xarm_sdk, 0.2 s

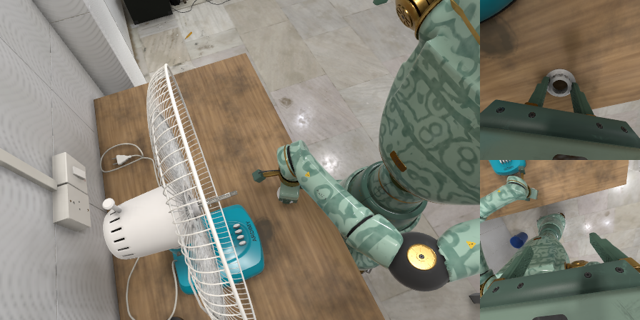R 284 -201 505, 0 0 -100, 0 -100 0, 110. L 440 -50 15, 0 0 -100, -50 -87 0, 43. Camera 615 191 782, -9 -45 -89, -94 33 -7
right.set_servo_cartesian([283.6, -201.3, 505.2, -179.9, 0.1, 0.0])
right.set_gripper_position(850)
left.set_servo_cartesian([440.1, -50.1, 15.0, 180.0, -0.2, -29.7])
left.set_gripper_position(329)

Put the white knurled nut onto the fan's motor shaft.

right.set_servo_cartesian([284.2, -201.7, 505.1, -179.9, 0.1, 0.0])
left.set_servo_cartesian([440.5, -50.2, 16.1, 179.9, -0.2, -29.8])
left.set_gripper_position(281)
